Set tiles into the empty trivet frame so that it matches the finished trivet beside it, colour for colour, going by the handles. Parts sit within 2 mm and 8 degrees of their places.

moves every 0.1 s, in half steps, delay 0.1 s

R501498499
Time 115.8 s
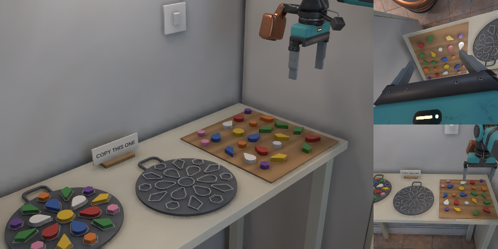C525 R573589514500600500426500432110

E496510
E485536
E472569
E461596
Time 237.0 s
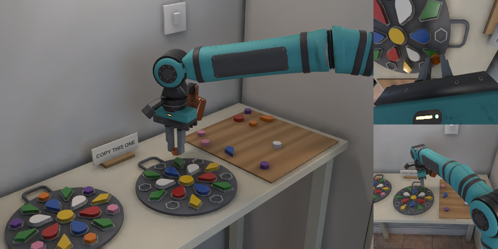C525 R484639499500600500420500561022

R453510474500530503500
R478504488500518503500
R493500496
hold
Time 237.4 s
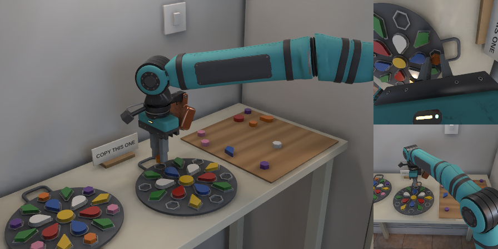C525 R476641495500600500432500573022

hold
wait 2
R503502500
R503508500
R503514500
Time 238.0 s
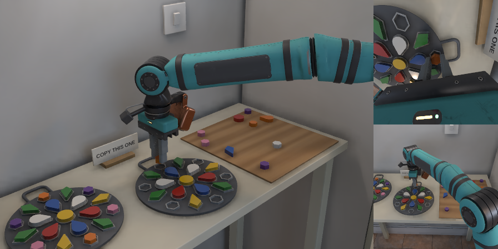C525 R475642495500600500433500574022

R503518500
R503516500
R501514499
R500510500
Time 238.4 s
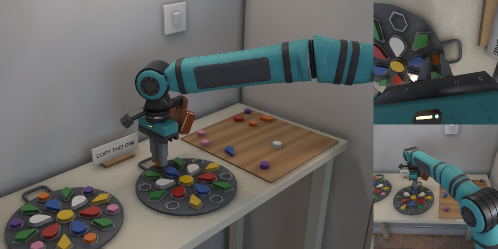C525 R475645495500600500433500574022

hold
R501504501500500500500
hold
hold
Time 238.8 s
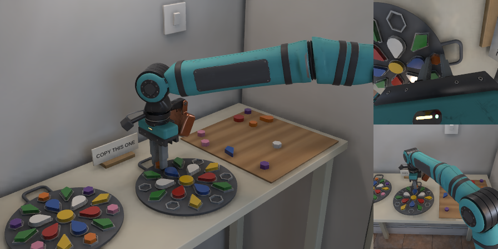C525 R475646495500600500433500574022

hold
R501498499500500500515
R501498499500500500507
hold
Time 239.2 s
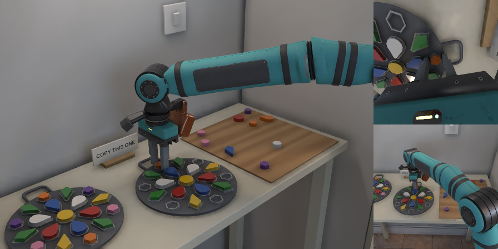C525 R475646495500600500433500574037

R503496500
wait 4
R503486500
R503476500
R511458500500494500500
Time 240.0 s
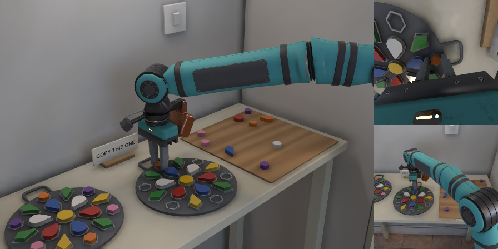C525 R475646495500600500433500574029

R523448499500486500500
R555448499500464500500
R589458500500442500503
R626472499500418500500
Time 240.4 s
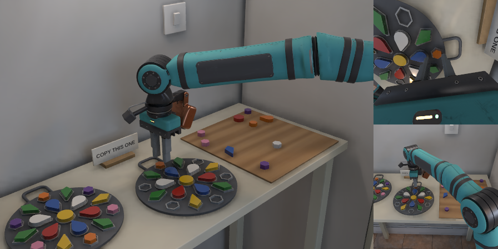C525 R478640495500600500427500569029

R650484499500402500500
R660492497500392500500
R667496497500388500500
R669500497500388500500
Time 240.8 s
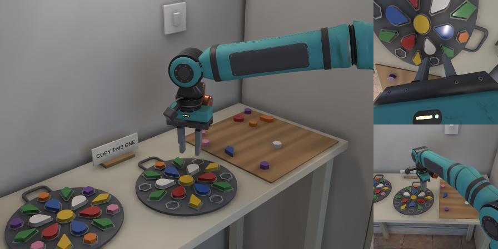C525 R499637495500600500403500526032

R669504497500388500500
R666510497500388500500
R658516497500390500500
R634518498501402498500
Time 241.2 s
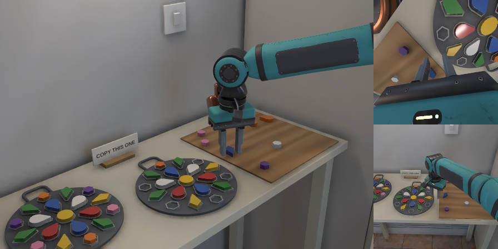C525 R526637494500600500407500464032

R602516499501420498500
R562512498501446498500
R534506500500470500500
R513502499500486500500
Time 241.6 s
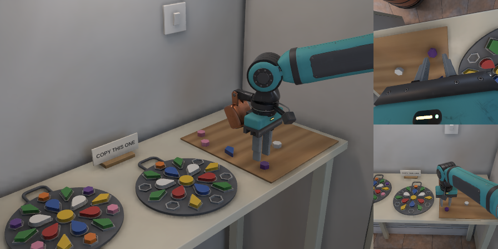C525 R544640494500600500434500425032

hold
hold
hold
R502504499
R502512499500498500500
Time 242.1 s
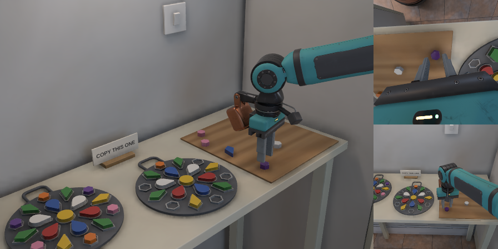C525 R546641494500600500439500421032

R502522499500496500500
R502526499
R503522500
R503516500
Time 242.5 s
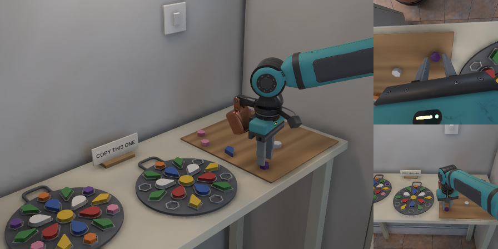C525 R546644494500600500440500420032

hold
R502504499
hold
R502500499500500500468
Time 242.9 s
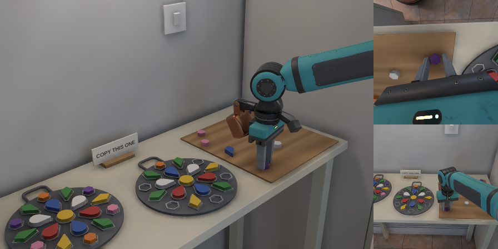C525 R546646494500600500441500420032

hold
hold
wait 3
R503488500
R502478499
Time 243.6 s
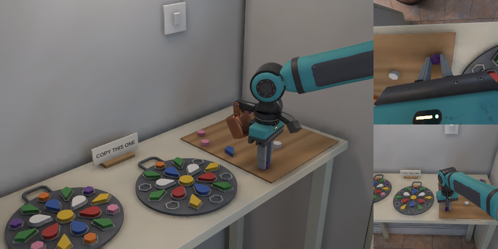C525 R546647494500600500441500420022

R496460498
R485450493500498500500
R454450484500494500500
R422460475500490500500
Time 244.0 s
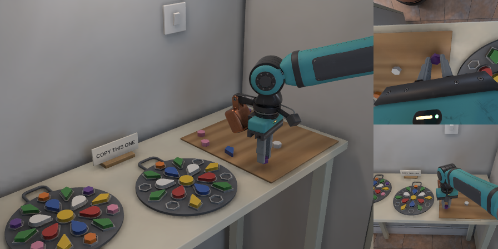C525 R544641494500600500441500419022

R387476466500486500500
R365486457500484500500
R352494452498484501500
R347496450498482501500
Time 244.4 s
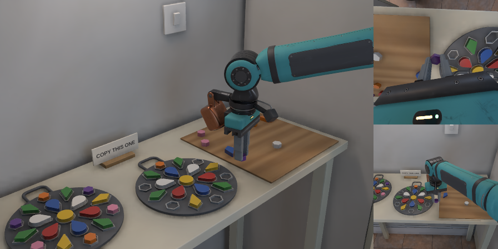C525 R526637488501600500447501415022

R347498452499482503500
R346498452499482503500
R347502452499482503500
R348506451498482501500
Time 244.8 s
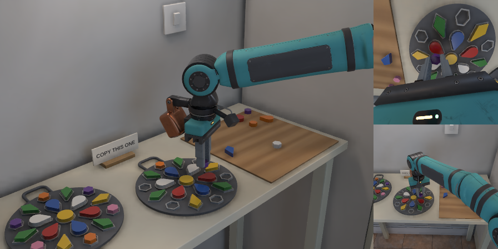C525 R501637480500600500456500410022

R352512453500482500500
R358516456501482502500
R381516463501484502500
R409516470499488503500
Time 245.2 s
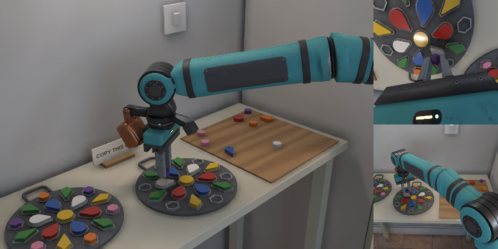C525 R477639473501600500465501406022

R447510483499492503500
R474506492
hold
hold
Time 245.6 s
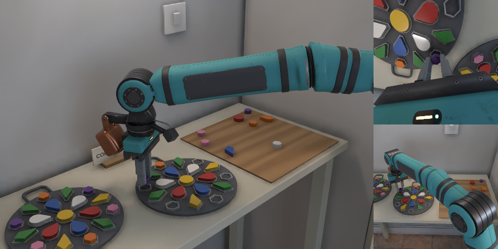C525 R468642470500600500470500405022

hold
hold
R504502499
R504508499
R504512499
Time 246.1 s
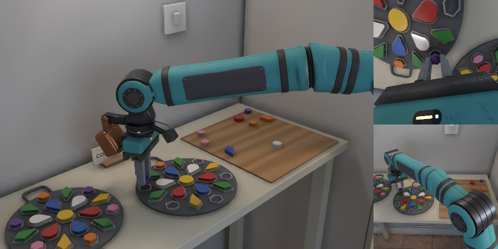C525 R467642470500600500470500405022

R504514499
R504514499
R504514499
R503510501
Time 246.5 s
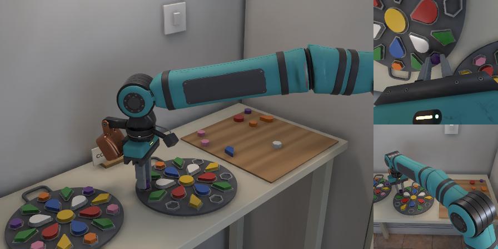C525 R468645470500600500470500405022

R503506501
R502504499
hold
hold
R502498499500500500515
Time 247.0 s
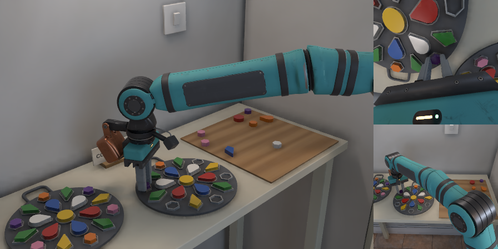C525 R468646470500600500470500405022

R502498499500500500507
hold
hold
hold
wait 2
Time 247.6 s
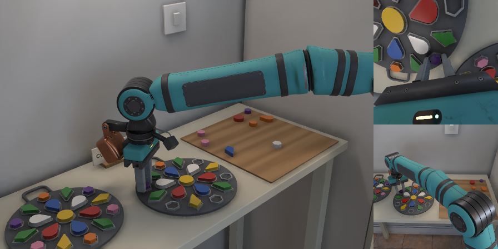C525 R468646470500600500470500405029

R503486501
R503476501
R506458506
R514448517
R532448542
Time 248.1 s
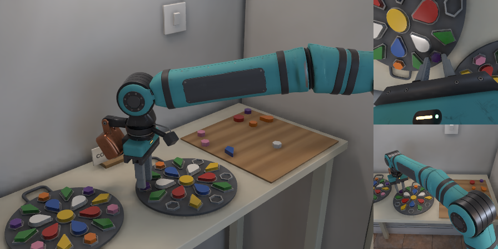C525 R468643470500600500470500405029

R552458572500500500503
R572472601500502500500
R584486620
R592492632500502500500
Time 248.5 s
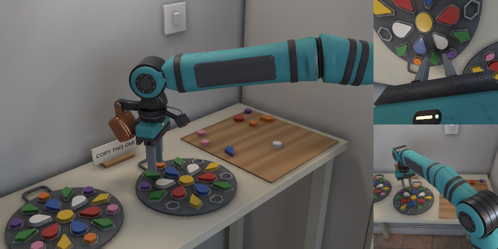C525 R476637482500600500469500405032

R596496635500502500500
R597500637
R595504637
R593510636502502499500
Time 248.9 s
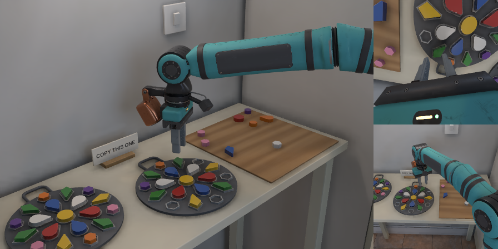C525 R490637504500600499468499405032

R589516629
R576516608
R559516581
R536510551
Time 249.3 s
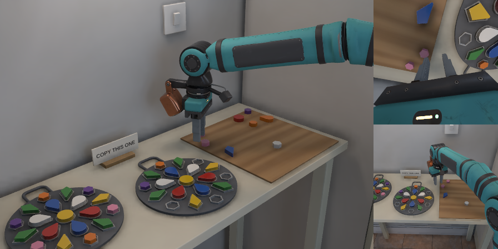C525 R504639524500600500468500405032

R519508525
hold
R505498502500502500500
hold
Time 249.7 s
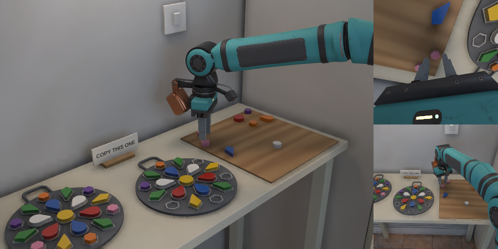C525 R507641528500600500468500405032

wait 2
R502498499
R502502499500498500500
R502508499500496500500
R502516499
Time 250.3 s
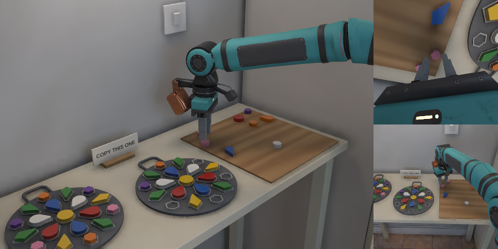C525 R507641528500600500467500406032

R502524499
R502524499500498500500
R502520499
R502512499
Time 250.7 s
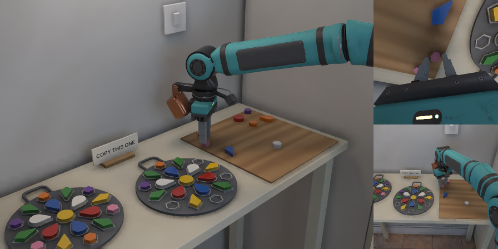C525 R507645528500600500469500405032

hold
hold
hold
R504496501500500500468
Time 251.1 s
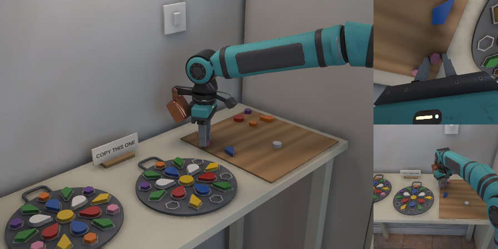C525 R507647528500600500469500405032

hold
hold
R502498499
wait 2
R502488499
